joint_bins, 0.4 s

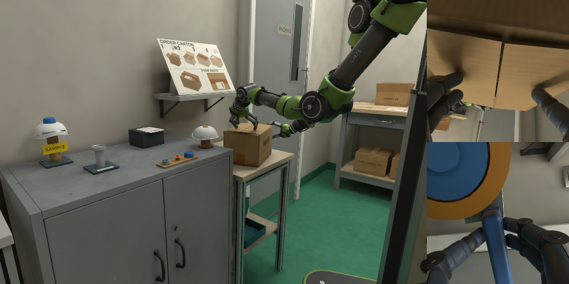R joints 65 17 55 56 -57 -88, 501 -655 98, 100 -5 3, -3 1 100, 16, tips 0 -20 145, 12 12 145, -12 14 146. L joints -37 29 72 11 -50 -138, 564 -265 186, -15 -64 -76, 99 -14 -7, 83, tips 0 50 145, 12 -50 146, -12 -50 146. Torso joints 685. Base. Camera 318 993 436, 30 -92 -25, -95 -31 -1

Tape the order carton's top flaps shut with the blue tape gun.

126 124 134 127 128 131 1 128 128 128 128 128 128 128 128 128 128 128 128 128 128 128 173 128 128 128 128 128 128 128 128 128 128 128 128 128
